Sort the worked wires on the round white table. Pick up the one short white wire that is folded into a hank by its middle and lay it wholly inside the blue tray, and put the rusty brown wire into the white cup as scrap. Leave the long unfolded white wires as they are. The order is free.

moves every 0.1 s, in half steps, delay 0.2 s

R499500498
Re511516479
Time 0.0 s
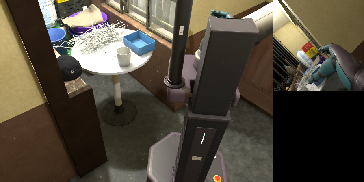C544 R598647532405506529527475593096t515488623i521606624m504606625r487607622l472604602e644583441

Re526544447
Re535572420
R499498498e536588410
Re530596411
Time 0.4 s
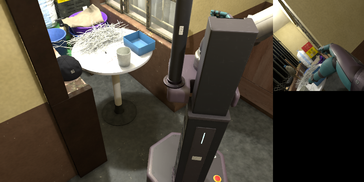C544 R598647532404506529527476593096t515488623i521606624m504606625r487607622l472604602e646585438

Re524602417
Re519606423
Re513606433
Re507606446
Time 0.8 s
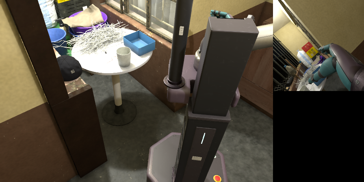C544 R597647532404506529527476593096t515488623i521606624m504606625r487607622l472604602e652602422

Re502600454
Re498600462
Re494596464
hold
